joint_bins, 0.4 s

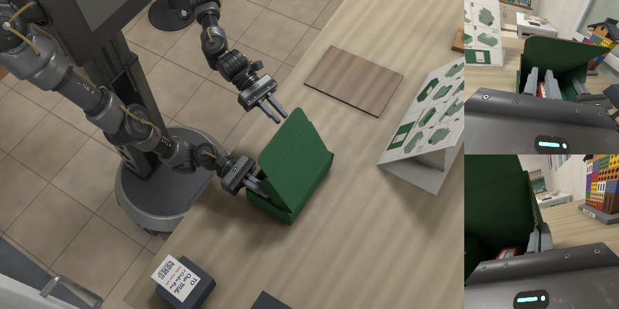R joints 29 -7 -115 19 71 -34 76, 600 -75 117, 100 0 4, 0 -100 0, 2. L joints -2 14 -42 105 28 -20 6, 528 103 211, 95 -23 -21, -24 -97 -1, 16. Torso joints 946. Base. Camera 894 -478 1265, -34 34 -88, 80 59 -8

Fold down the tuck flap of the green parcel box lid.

128 128 128 128 128 128 128 0 158 134 128 161 91 61 147 37 128 128 128 128
